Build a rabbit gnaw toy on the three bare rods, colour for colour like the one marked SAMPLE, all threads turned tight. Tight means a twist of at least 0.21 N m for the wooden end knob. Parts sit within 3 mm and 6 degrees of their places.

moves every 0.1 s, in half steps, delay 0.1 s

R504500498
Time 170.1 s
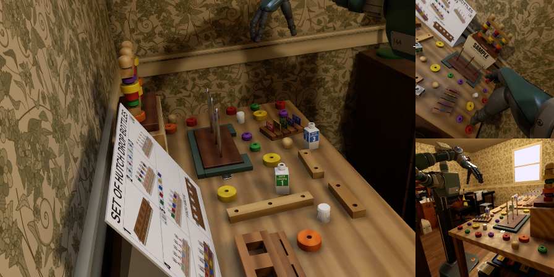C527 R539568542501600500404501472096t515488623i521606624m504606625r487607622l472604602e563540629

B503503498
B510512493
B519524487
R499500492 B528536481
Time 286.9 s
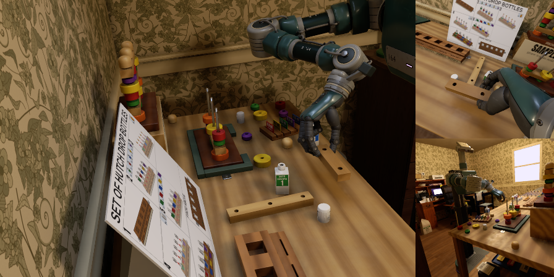C527 R551615459506591460401499483025t515525624i524564626m507565625r490543556l478542551e533567555

R422458602
R419458607
R417460608
R417462605501502498500e576466634
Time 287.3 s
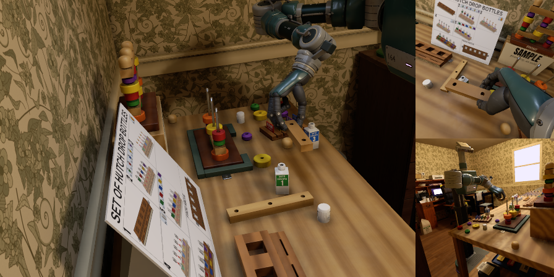C527 R537608478506591460401499483025t515525624i524564626m507565625r490543556l478542551e540560579

R417462605
R417462605500502500500
R417464608
R417464608e579482569
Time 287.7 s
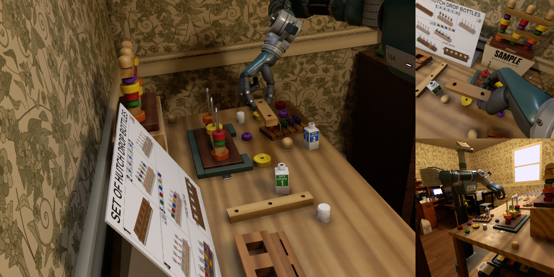C527 R520601500506591460401500484025t515525624i524564626m507565625r490543556l478542551e557555603

R419464607500502500500
R423464600
R430468590
R448478569
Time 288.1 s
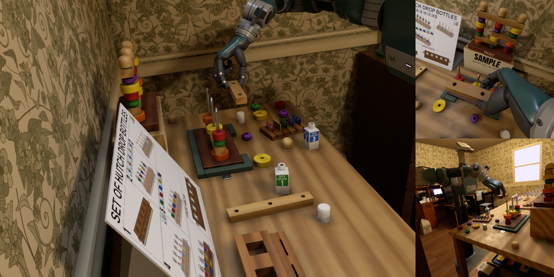C527 R503594522506591459401500485025t515525624i524564626m507565625r490543556l478542551e570552614

R465484546
R485492521
hold
R504498498
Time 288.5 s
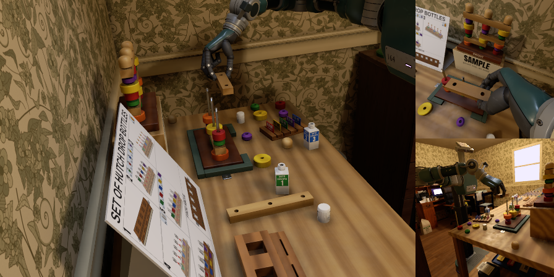C527 R497591531506591460401500485025t515525624i524564626m507565625r490543556l478542551e574553616

hold
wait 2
R486500495497500500500
R471502492496500499500
R458504490496500499500t504523493i498486495m499491497
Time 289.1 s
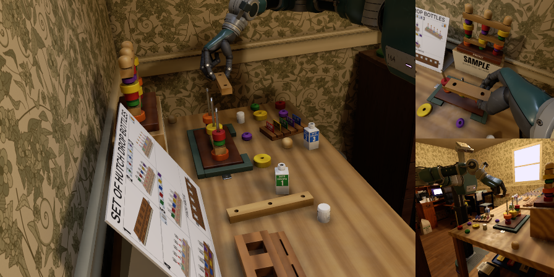C527 R495591531506591459401500485025t515525624i524564626m507565625r490543556l478542551e573553616

R457504489493502500500
R464504492e480498486
R477506494496502499500
R491506496
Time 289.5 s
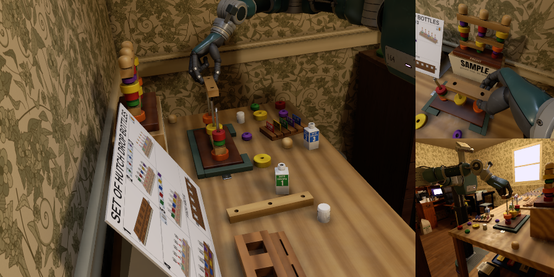C527 R487593529506589455401500486025t516525624i524564626m506564625r490543556l478542551e568553613

R498510496499500502500
R501516498
R503526500
R503550500
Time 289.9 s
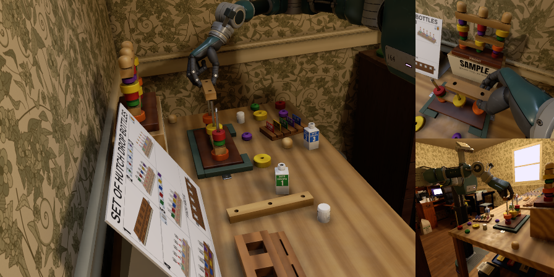C527 R486596529506589454401500486025t516525624i524564625m506564625r490543556l478542551e567553612

R501574498
R502592497
R501588498e495520497
R501562498
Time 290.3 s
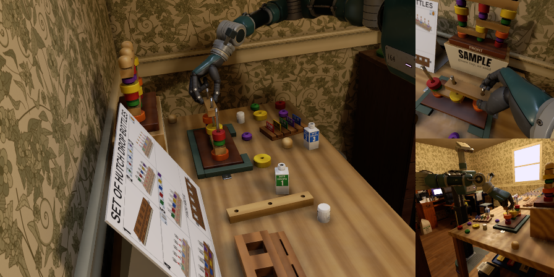C527 R486611529506589454401500486025t516525624i524564625m506564625r490543556l478542551e567558612

R501532498
hold
hold
hold
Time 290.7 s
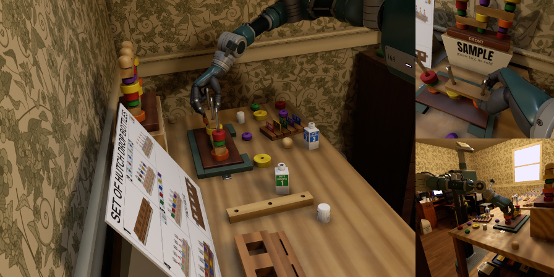C527 R486617529506589454401499486025t515525624i524564625m506564625r490543556l478542551e566559611

R503500500t501512497i499493498m500496499
R503502500t499500500i500499500m500499500
Rt500499500i500501500m500501500
R503498500t500499500i500502500m500502500
R504488505t500499500i500502500m500503500
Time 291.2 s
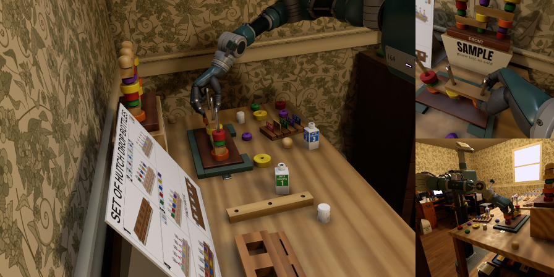C527 R485617529506589454401499486028t515522625i524565626m506565625r490543556l478542551e566559611

R506474516500498500500t500498500i500503500m500503500
R514464535500494500500t500493500i500509500m500509500r500498504l500499503
R521466550502490501500t500495500i500509500m500509500
R525474547502492501500t500497500r500498507l501498506
